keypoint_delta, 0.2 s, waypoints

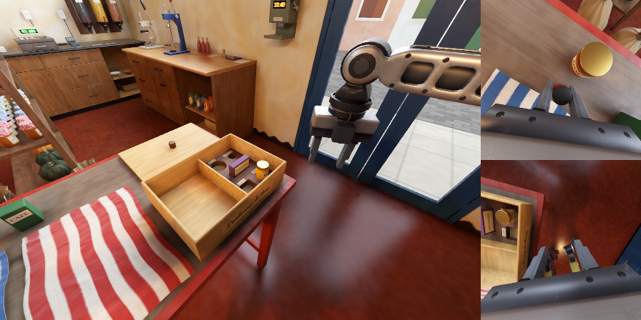R 204 272 323, 0 100 0, 96 0 -27, 52. L -726 427 132, -38 91 16, 39 0 92, 29. Base. Head 3 40. Camera 1275, 0 64 76, 100 0 0

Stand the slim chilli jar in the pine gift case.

R500500501 L499480500501500496503500504 B500500500 E500501
